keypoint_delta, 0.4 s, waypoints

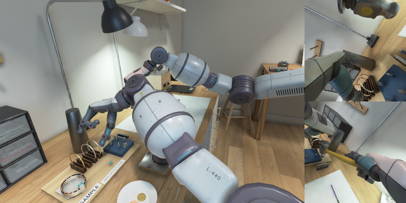R -115 288 779, -13 99 5, -99 -13 -6, 0, tips 83 119 97, 33 54 71, 7 54 66. L -243 324 500, -44 80 -40, 86 25 -44, 57, tips 21 -6 153, 21 -111 155, 9 -54 93. Base. Camera 426, -2 38 93, 100 6 0

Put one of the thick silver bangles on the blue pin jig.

R500500500500499500500499500t501499501i500502499m500502500 L501549499505504503497500505t500500500i500500500m500500500 B500500500
